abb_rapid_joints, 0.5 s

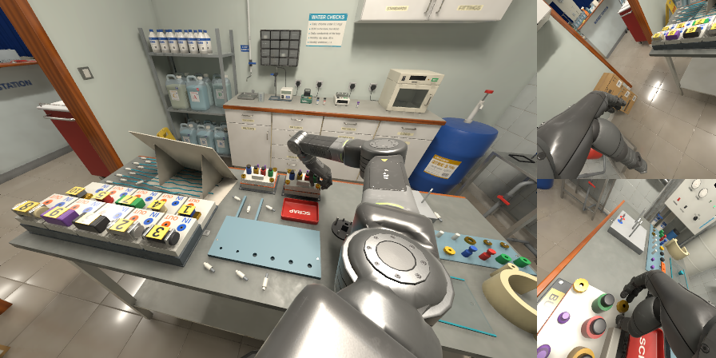R joints 83 79 -97 69 73 -106 145, 293 -668 76, 0 0 -100, -91 -41 0, 29, tips 14 25 124, 24 70 126, 7 69 126, -10 40 64, -21 39 58. L joints 66 108 -21 100 107 -95 4, 259 522 430, 0 0 -100, -100 0 0, 96, tips 15 12 123, 21 -106 124, 4 -106 125, -13 -107 122, -28 -104 102. Torso joints 330. Base. Head -48 38. Camera 55 -64 584, 52 -59 -62, -74 -67 1
T_ROB_R: MoveAbsJ [82.7,78.7,-96.8,69.1,73.2,-106.2,145.3], vmax, fine, tool0;
T_ROB_R: g_MoveTo 29.3;
T_ROB_R: Set_thumb [13.9,25.4,124.1];
T_ROB_R: Set_index [23.5,70.0,125.7];
T_ROB_R: Set_middle [7.1,69.4,125.8];
T_ROB_R: Set_ring [-9.5,40.4,63.8];
T_ROB_R: Set_little [-21.4,39.2,57.8];
T_ROB_L: MoveAbsJ [66.0,108.2,-20.7,100.3,107.3,-95.5,3.7], vmax, fine, tool0;
T_ROB_L: g_MoveTo 96.0;
T_ROB_L: Set_thumb [15.1,12.0,123.1];
T_ROB_L: Set_index [21.1,-105.7,124.2];
T_ROB_L: Set_middle [4.0,-106.2,125.3];
T_ROB_L: Set_ring [-12.5,-106.9,121.5];
T_ROB_L: Set_little [-28.1,-104.4,102.2];
Set_torso [329.6];
Set_base [0.0,0.0,0.0];
Set_head [-48.2,37.6];

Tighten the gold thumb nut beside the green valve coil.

T_ROB_R: MoveAbsJ [82.6,78.8,-96.9,69.0,73.1,-106.0,145.0], vmax, fine, tool0;
T_ROB_R: g_MoveTo 28.3;
T_ROB_R: Set_thumb [14.5,25.1,124.2];
T_ROB_R: Set_index [24.1,67.8,125.3];
T_ROB_R: Set_middle [6.9,69.0,125.8];
T_ROB_R: Set_ring [-9.5,40.4,65.8];
T_ROB_R: Set_little [-21.6,39.4,59.1];
Set_base [0.0,-0.2,0.0];
